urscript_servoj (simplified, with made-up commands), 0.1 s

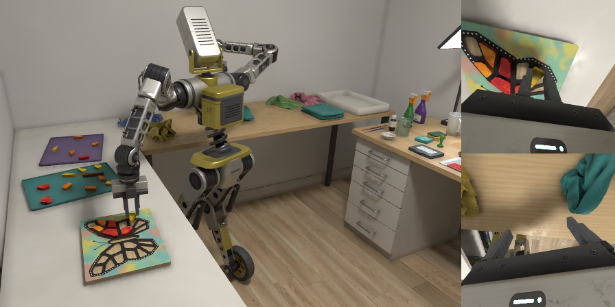R joints -8 110 27 121 -64 95 -142, 321 -338 257, 0 0 -100, 0 -100 0, 110. L joints 51 147 -137 86 155 -40 -137, -222 582 50, 0 0 -100, -44 -90 0, 22. Torso joints 393. Base. Camera -1236 1160 750, 64 -66 -39, -72 -70 1
right: servoj([-0.1404, 1.9210, 0.4663, 2.1034, -1.1124, 1.6508, -2.4815])
right: rq_move(0)
left: servoj([0.8885, 2.5594, -2.3974, 1.4985, 2.7121, -0.6975, -2.3828])
left: rq_move(203)
set_torso([0.393])
set_base([0.000, 0.000, 0.0000])

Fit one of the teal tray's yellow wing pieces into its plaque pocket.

left: servoj([0.8981, 2.5568, -2.4014, 1.4957, 2.7050, -0.6936, -2.3869])
left: rq_move(214)
